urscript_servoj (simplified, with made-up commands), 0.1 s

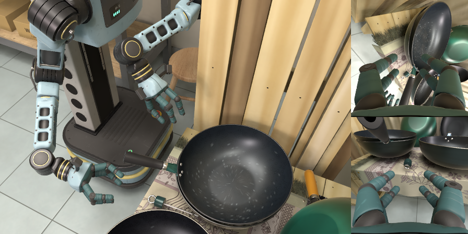R joints -32 -10 53 101 104 -65 -12, 301 -418 40, 96 16 -21, 17 -99 0, 57, tips 19 -37 131, 19 36 131, -19 29 131, -19 -30 131. L joints 74 -18 -99 91 -146 93 94, 378 -196 174, 65 -13 -75, 71 -24 66, 46, tips 19 31 131, 19 -32 131, -19 -31 131, -19 31 131. Torso joints 451. Camera 659 -741 860, -29 60 -75, 90 44 0
right: servoj([-0.5520, -0.1804, 0.9258, 1.7543, 1.8176, -1.1260, -0.2155])
right: rq_move(124)
right: set_thumb([0.019, -0.037, 0.131])
right: set_index([0.019, 0.036, 0.131])
right: set_middle([-0.019, 0.029, 0.131])
right: set_ring([-0.019, -0.030, 0.131])
left: servoj([1.2987, -0.3067, -1.7240, 1.5842, -2.5451, 1.6253, 1.6331])
left: rq_move(149)
left: set_thumb([0.019, 0.031, 0.131])
left: set_index([0.019, -0.032, 0.131])
left: set_middle([-0.019, -0.031, 0.131])
left: set_ring([-0.019, 0.031, 0.131])
set_torso([0.451])

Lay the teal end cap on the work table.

halt
